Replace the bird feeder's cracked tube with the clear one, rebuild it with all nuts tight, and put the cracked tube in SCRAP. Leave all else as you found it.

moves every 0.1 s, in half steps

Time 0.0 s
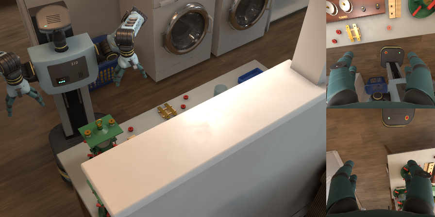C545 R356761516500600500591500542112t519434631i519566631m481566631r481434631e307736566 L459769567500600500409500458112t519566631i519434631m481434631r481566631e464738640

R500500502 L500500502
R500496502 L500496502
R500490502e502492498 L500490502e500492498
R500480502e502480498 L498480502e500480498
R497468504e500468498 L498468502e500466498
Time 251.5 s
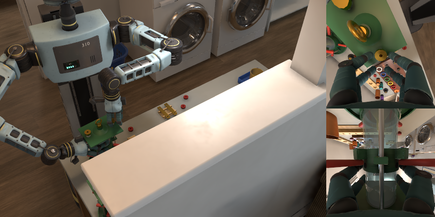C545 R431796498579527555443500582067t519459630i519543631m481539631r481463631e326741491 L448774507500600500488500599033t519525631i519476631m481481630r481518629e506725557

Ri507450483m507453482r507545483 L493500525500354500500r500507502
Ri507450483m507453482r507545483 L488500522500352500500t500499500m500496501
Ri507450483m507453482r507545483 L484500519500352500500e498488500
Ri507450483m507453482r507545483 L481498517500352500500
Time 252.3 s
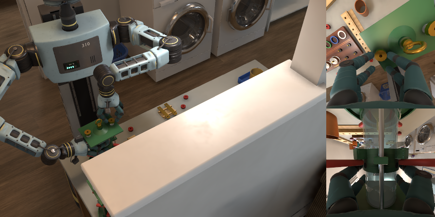C545 R431796498579527555443500582067t519459630i519543631m481539631r481463631e326741491 L443774511500600500401500489025t519520631i519479631m481480631r481520631e505723556

Ri507450483m507453482r507545483 Lt500498500m500501500r500499500
Ri507450483m507453482r507545483 L504500503500514500500t500495498i500508498m500508498r500493498
Ri507450483m507453482r507545483 L511500504500560500500t500489496i500517494m500516494r500484494
Ri507450483m507453482r507545483 L518500501500604500500t500484494i500523490m500523490r500477490
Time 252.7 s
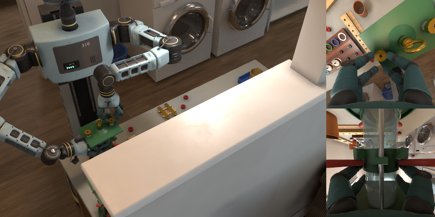C545 R431796498579527555443500582067t519459630i519543631m481539631r481463631e326741491 L443774511500600500400500505020t519518631i519482630m481491628r481510628e505723556

Ri507450483m507453482r507545483 L523498498500634500500t500485494m500517491
Ri507450483m507453482r507545483 L522498494500644500500t500484494i500522491m500511495r500489495
Ri507450483m507453482r507545483 L520498490500646500500t500486495i500520492m500508497r500492497
Ri507450483m507453482r507545483 L517500485500646500500t500487495i500519492m500507497r500493497
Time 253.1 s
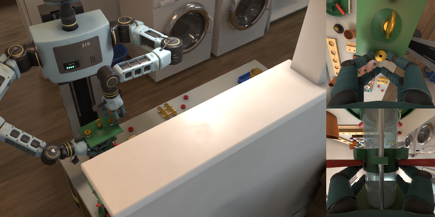C545 R431796498579527555443500582067t519459630i519543631m481539631r481463631e326741491 L447774510500600501436500577019t519518630i519482630m481494627r481506627e506725557

Ri507450483m507453482r507545482 L512500482498648502500t500488496i500517494m500505498r500495498e495502495
Ri507450483m507453482r507545482 L508498479498648502500t500490497i500515495m500503499r500497499
Ri507450483m507453482r507545483 L502498478498648500500i500513495m500502499r500498499
Ri507450483m507453482r507545483 L499498482500632500500t500494498i500509497m500502499r500498499
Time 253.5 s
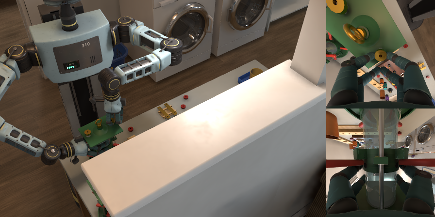C545 R431796498579527554443500582067t519459630i519543631m481539631r481463631e326741491 L448774506500600500518500598020t519518631i519482631m481493627r481507627e506725557

Ri507450483m507453482r507545483 L498500489500588500500t500498499i500502499m500501499r500499499
Ri507450483m507453482r507545483 L500500498500530500500t500501500i500499500m500499500r500501500
Ri507450483m507453482r507545483 L502500511500456500500t500503500i500497500m500497500r500503500
Ri507450483m507453482r507545483 L504498519500400500500t500505500i500495500m500492501r500508501
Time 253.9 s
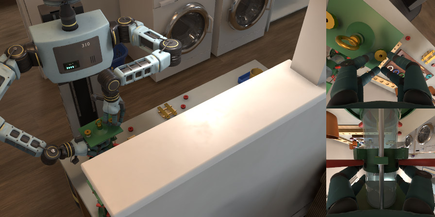C545 R431796498579527555443500582067t519459630i519543631m481539631r481463631e326741491 L448774505500600500528500596025t519520631i519480631m481492628r481508627e505726556

Ri507450483m507453482r507545483 L501498525500366500500t500506500i500494500m500488502r500512502
Ri507450483m507453482r507545483 L497498526500356500500t500503500i500497500m500488503r500512503
Ri507450483m507453482r507545483 L493500525500354500500m500490502r500510502
Ri507450483m507453482r507545483 L488500522500352500500m500494502r500506502e502490502
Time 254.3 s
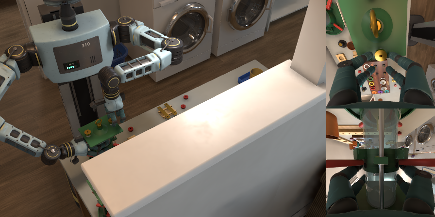C545 R431796498579527555443500582067t519459630i519543631m481539631r481463631e326741491 L447774509499600500448500585033t519525631i519476631m481479630r481521630e506726557

Ri507450483m507453482r507545483 L484500519500352500500m500496501r500504501e498484500
Ri507450483m507453482r507545483 L481498517500352500500e493484495
Ri507450483m507453482r507545483 L477500512500352500500
Ri507450483m507453482r507545483 L478498506500366500500t500496500i500504500m500505500r500496500
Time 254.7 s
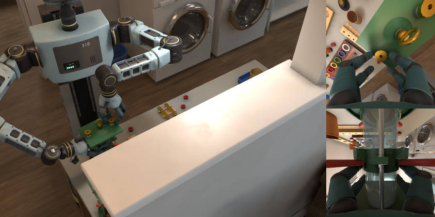C545 R431796498579527555443500582067t519459630i519543631m481539631r481463631e326741491 L444774511500600500401500515033t519524631i519476631m481477631r481523631e506723557

Ri507450483m507453482r507545483 L485498503500410500500m500505500
Ri507450483m507453482r507545483 Lt500496500i500504500r500496500
Ri507450483m507453482r507545483 Lt500496500i500504500m500503500r500496500
Ri507450483m507453482r507545483 L503500505500514500500t500499500
